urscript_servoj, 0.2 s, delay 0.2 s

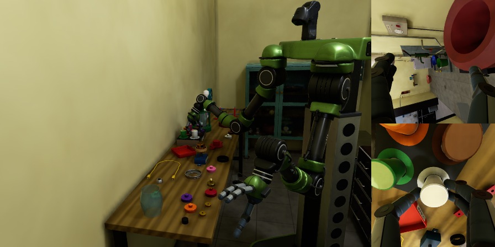R joints 59 28 90 34 -95 129, 426 -670 93, 0 0 -100, -100 -4 0, 36, tips 0 -27 145, 12 26 146, -12 27 147. L joints 30 14 122 0 -105 0, 586 510 231, 82 47 -33, -29 -17 -94, 126, tips 0 75 145, 12 -74 147, -12 -74 147. Torso joints 566. Base. Camera 815 1122 690, -17 -94 -28, -98 19 -5
servoj([1.0273, 0.4805, 1.5709, 0.6011, -1.6503, 2.2511]) # right
rq_move(182) # right
set_thumb([0.000, -0.027, 0.145]) # right
set_index([0.012, 0.026, 0.146]) # right
set_middle([-0.012, 0.027, 0.147]) # right
servoj([0.5217, 0.2477, 2.1232, -0.0026, -1.8369, 0.0023]) # left
rq_move(0) # left
set_thumb([0.000, 0.075, 0.145]) # left
set_index([0.012, -0.074, 0.147]) # left
set_middle([-0.012, -0.074, 0.147]) # left
set_torso([0.566])
set_base([0.000, 0.000, 0.0000])

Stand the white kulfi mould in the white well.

servoj([1.0276, 0.4758, 1.5684, 0.6010, -1.6433, 2.2462]) # right
rq_move(165) # right
set_thumb([0.000, -0.032, 0.145]) # right
set_index([0.012, 0.031, 0.147]) # right
set_middle([-0.012, 0.031, 0.147]) # right
